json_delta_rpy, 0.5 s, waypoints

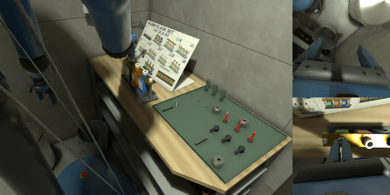R 527 170 881, 20 -3 -98, -16 -99 0, 10. L 143 510 607, 0 0 -100, -30 95 0, 94. Base. Camera -111 -480 1290, 61 51 -61, 66 -75 2

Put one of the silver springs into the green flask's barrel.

{"right": {"position": {"x": 0.1, "y": 0.1, "z": -5.3}, "rotation": {"roll": -0.2, "pitch": 0.1, "yaw": 0.1}, "grip": 0.08}, "left": {"position": {"x": 0.6, "y": 0.1, "z": -0.1}, "rotation": {"roll": 0.2, "pitch": 0.0, "yaw": -0.5}}, "base": {"forward": -0.1, "left": 0.3, "turn_left": 0.0}}
